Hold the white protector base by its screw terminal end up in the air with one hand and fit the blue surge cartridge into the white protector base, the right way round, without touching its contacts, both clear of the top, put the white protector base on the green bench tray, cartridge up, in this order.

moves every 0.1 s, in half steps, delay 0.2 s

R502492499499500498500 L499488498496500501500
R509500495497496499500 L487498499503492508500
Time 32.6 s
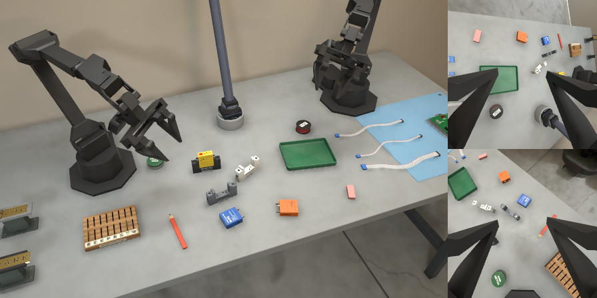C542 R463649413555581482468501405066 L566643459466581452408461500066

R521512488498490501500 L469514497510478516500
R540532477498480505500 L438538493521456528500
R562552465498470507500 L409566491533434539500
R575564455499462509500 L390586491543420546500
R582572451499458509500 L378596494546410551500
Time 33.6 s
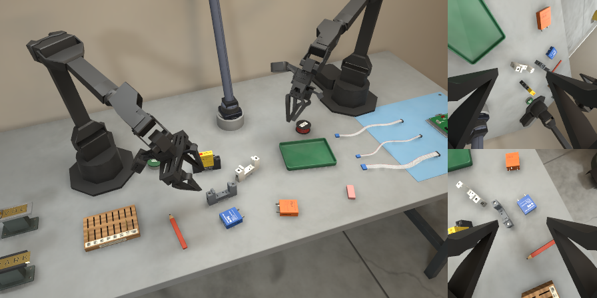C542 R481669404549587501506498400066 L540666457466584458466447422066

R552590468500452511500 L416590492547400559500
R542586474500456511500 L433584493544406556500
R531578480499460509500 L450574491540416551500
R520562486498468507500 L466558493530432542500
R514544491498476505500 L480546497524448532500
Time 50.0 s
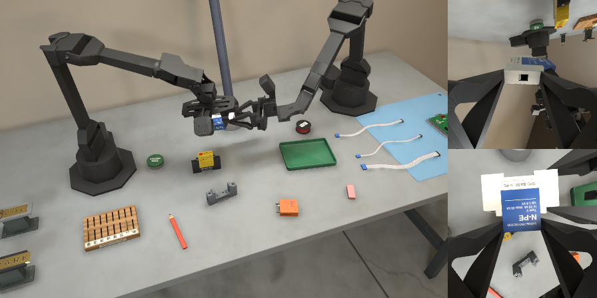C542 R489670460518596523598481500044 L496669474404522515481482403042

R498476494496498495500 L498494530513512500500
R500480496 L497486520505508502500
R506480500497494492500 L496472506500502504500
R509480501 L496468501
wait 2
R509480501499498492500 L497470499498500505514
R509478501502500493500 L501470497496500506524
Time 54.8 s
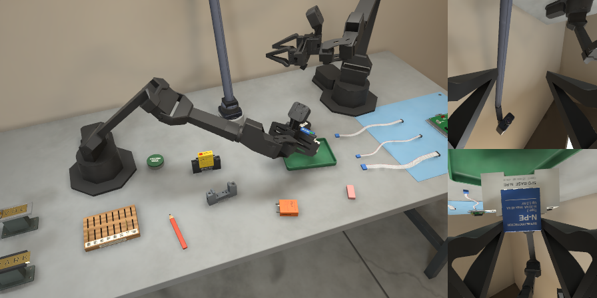C542 R558681465555540573420502559044 L528627495410520540458494409066

R504524505
R503520503
R503510503
hold
R501498504
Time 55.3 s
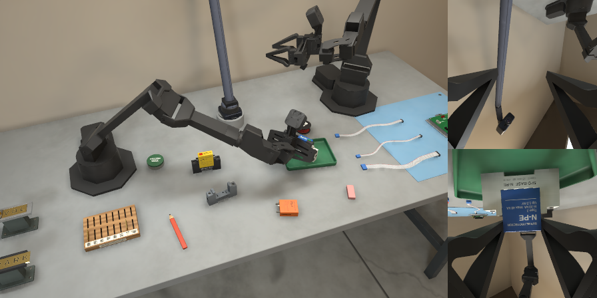C542 R557688465556541572419507559044 L528627495410520540458494409066

R501498504
hold
R501498504500500500519
hold
hold
hold
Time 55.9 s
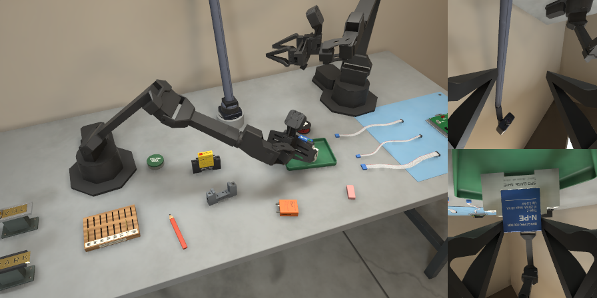C542 R557689465556541572419507559050 L528627495410520540458493409066

R501488502501500497503
R499468496500500496500
R493446488502500493500
R483418472501498491500
R473386457500498487500
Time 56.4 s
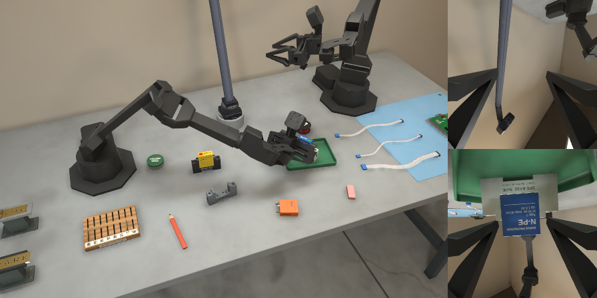C542 R557690465556541572419506559066 L528626495410520540458493409066

R467348444498500484500
R460326438496500484500
R456322437
R453330441
R456348450498500488500
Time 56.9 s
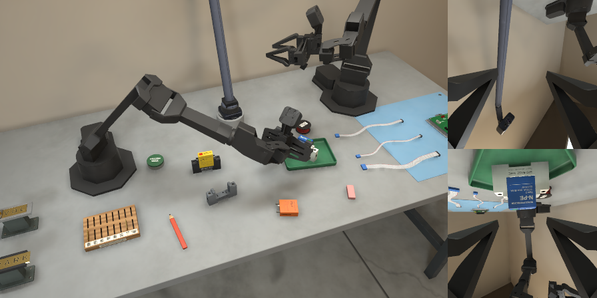C542 R551678457556540573419507558066 L528626495410520539458493409066

R462368461
R474394475
hold
hold
R493442498
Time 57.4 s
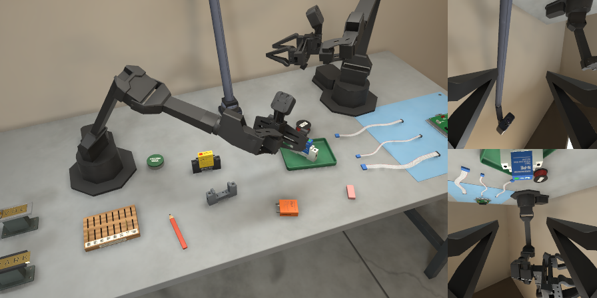C542 R545661449556540573419508558066 L528626495410520539458493409066

hold
hold
hold
hold
hold
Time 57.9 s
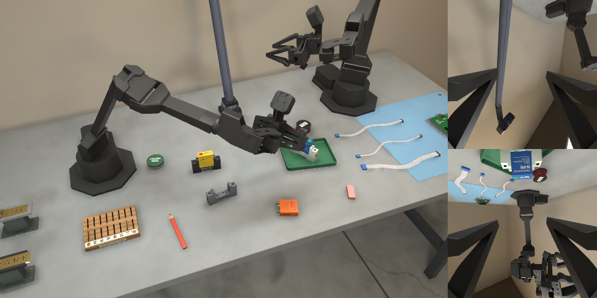C542 R545661449556540573419508558066 L528626495410520539458493409066

hold
hold
hold
hold
hold
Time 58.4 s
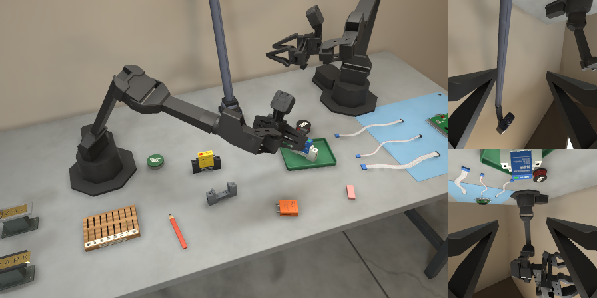C542 R545661449556540573419508558066 L528626495410520539458493409066

done
